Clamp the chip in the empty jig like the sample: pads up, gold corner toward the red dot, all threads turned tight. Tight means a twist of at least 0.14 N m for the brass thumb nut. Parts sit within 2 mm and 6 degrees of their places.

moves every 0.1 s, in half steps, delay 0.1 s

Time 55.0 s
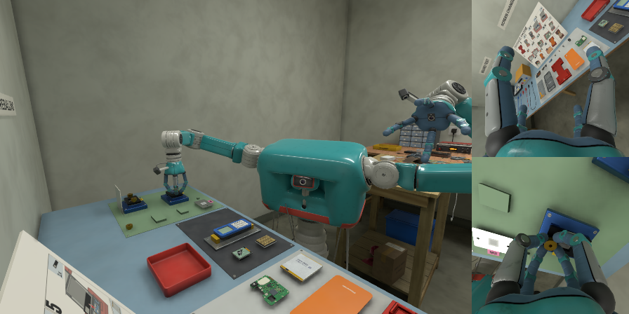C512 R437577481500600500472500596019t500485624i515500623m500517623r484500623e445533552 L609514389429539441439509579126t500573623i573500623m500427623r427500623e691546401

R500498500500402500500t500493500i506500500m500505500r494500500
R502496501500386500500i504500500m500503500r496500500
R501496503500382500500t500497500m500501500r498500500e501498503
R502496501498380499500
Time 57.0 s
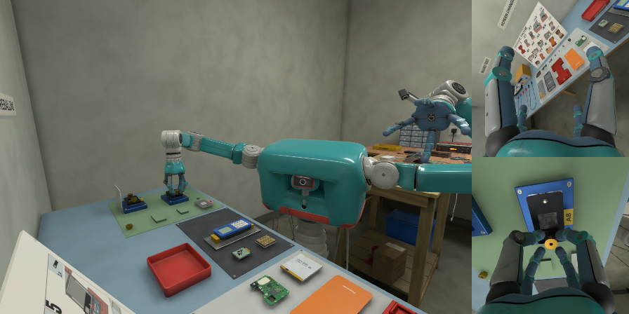C512 R437577480500600500600500495028t500479624i520500623m500521623r479500623e444536551 L609514389429539441439509579126t500573623i573500623m500427623r427500623e691546401

R500498500500380500500
R500496500497380501500e501500503
R501496503498380499500
R501496503500380500500
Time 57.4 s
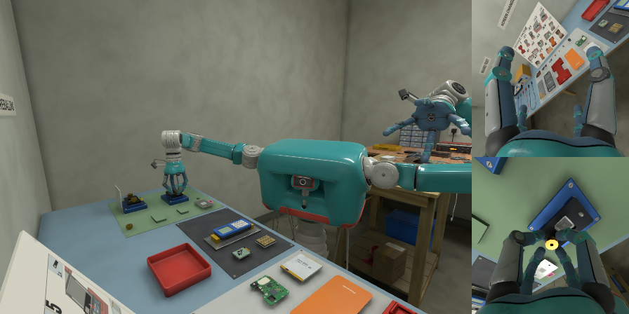C512 R437577481500600500566500575028t500479624i520500623m500521623r479500623e444537551 L609514389429539441439509579126t500573623i573500623m500427623r427500623e691546401

R500498500500388500500
R500498500500430500500
hold
hold
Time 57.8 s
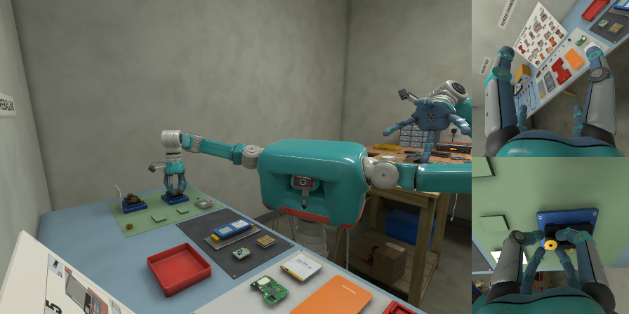C512 R437577480500600500519500598028t500479624i520500623m500521623r479500623e443538550 L609514389429539441439509579126t500573623i573500623m500427623r427500623e691546401

hold
R502498501500502500500t500506500i496500500m500495500r506500500
R502498501500506500500
R502496501500514500500t500506500i495500501m500495500r506500500
R499496502500528500500t500506499i495500500m500494499r506500499
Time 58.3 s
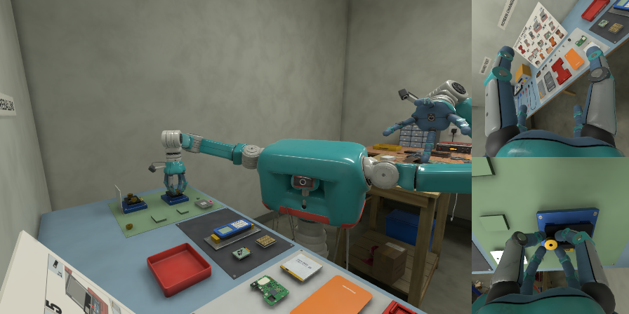C512 R437577480500600500521500598022t500483624i518500623m500518623r482500624e443538550 L609514389429539441439509579126t500573623i573500623m500427623r427500623e691546401

R499498502500564500500t500506500i495500500m500499500r506500500e502492504
R500498500499598502500t500501499i494500499r501500499
R502498501499614502500t500504498i494500497m500493497r507500497
R502498501500620500500t500509494i486500492m500484492r514500492
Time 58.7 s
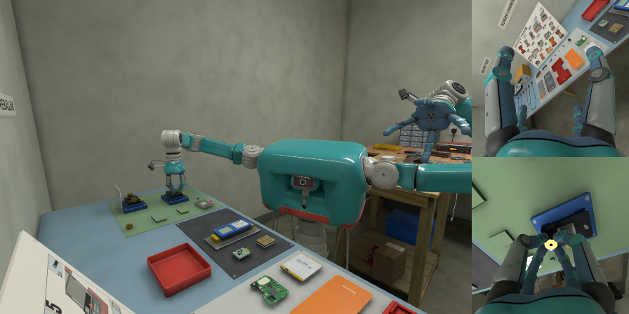C512 R437576480500600500562500579018t500487624i515500624m500517624r485500624e444537551 L609514389429539441439509579126t500573623i573500623m500427623r427500623e691546401

R502498501500620500500t500510494i485500491m500483491r515500492
R502496501500620500500
R502496501500618500500i485500492e502494501
R503496499500618500500t500511494i483500490m500483491r516500491
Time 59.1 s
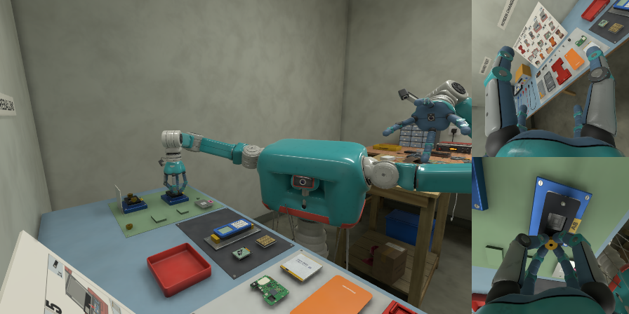C512 R437577481500600500600500490014t500488623i514500623m500515623r487500623e444536551 L609514389429539441439509579126t500573623i573500623m500427623r427500623e691546401

R503496499500620500500i482500490m500482491r517500491
R501496498500620500500t500513493i480500488m500481489r518500489
R501496498500618500500
R501496498500620500500e501494498
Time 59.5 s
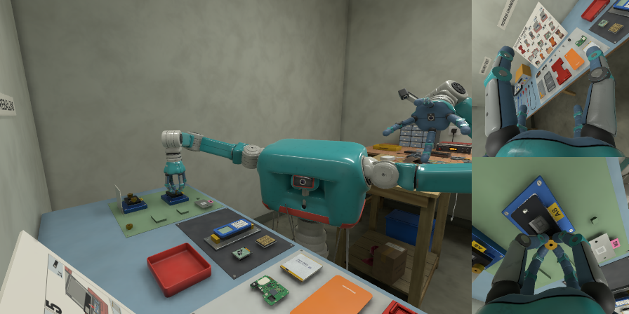C512 R437577481500600500555500416013t500488623i514500623m500514623r487500623e444536551 L609514389429539441439509579126t500573623i573500623m500427623r427500623e691546401

R501496498500620500500
R501496498500620500500
R499496497500620500500
R499496497499620502500
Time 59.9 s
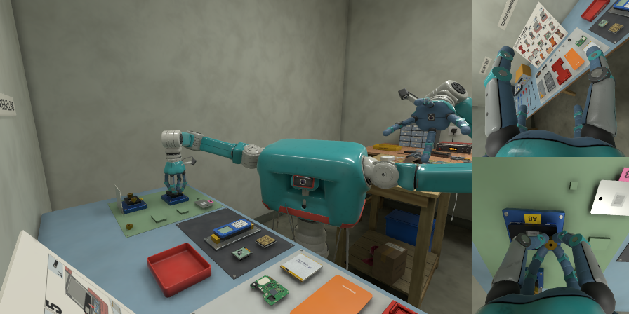C512 R437577481500600500480500402013t500488623i514500623m500514623r487500623e444535551 L609514389429539441439509579126t500573623i573500623m500427623r427500623e691546401

R499496497499618502500e502494501
R499496497499620502500
R499494497500620500500
R498496499500620500500
